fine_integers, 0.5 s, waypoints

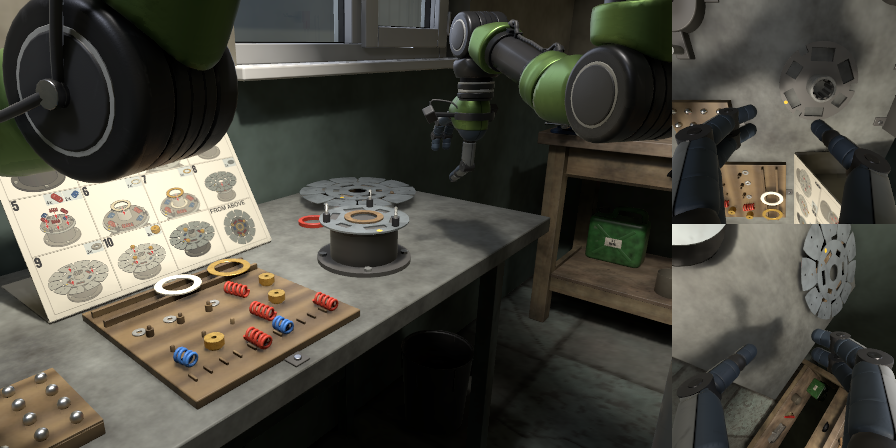R 409 -434 149, 52 -33 -79, 66 -43 61, 60, tips 0 -39 145, 12 38 146, -12 38 146. L 611 387 116, -1 0 -100, 100 -9 -1, 60, tips 0 39 146, 12 -38 147, -12 -38 147. Base. Camera -90 426 347, 64 -70 -32, -74 -68 -1
40852,-43375,14888,22234,12096,4168,6001,0,-3916,14544,1152,3795,14636,-1151,3795,14636,61088,38724,11634,-23196,-21123,128,5971,0,3896,14562,1152,-3761,14665,-1151,-3809,14683,0,0,0

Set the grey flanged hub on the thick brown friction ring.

40827,-43390,14883,22228,12091,4164,6053,0,-3965,14492,1151,3831,14640,-1152,3831,14640,67537,40890,6342,-23214,-21144,8,6004,0,3982,14563,1151,-3783,14663,-1151,-3776,14680,-3,-1,-1
